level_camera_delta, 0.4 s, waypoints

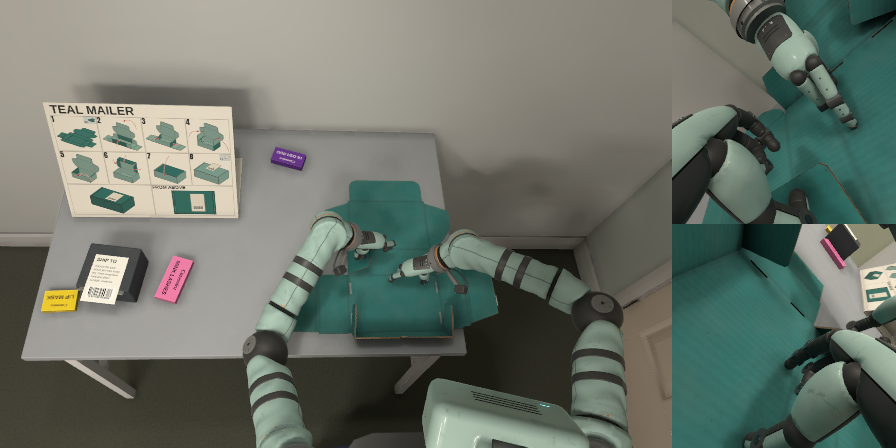R 266 1181 484, 1 100 0, -100 1 5, 45, tips 12 1 104, 13 82 104, 5 36 62. L 179 1150 541, 17 98 5, -95 17 -27, 27, tips 13 -12 90, 13 -68 91, 5 -37 62. Base. Camera 1974, 6 88 48, 100 -7 0

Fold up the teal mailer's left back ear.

R502512500500500503497t499503500i500499501m500500500 L516529503500500500502t500502500i500500500m500500500 B500500500
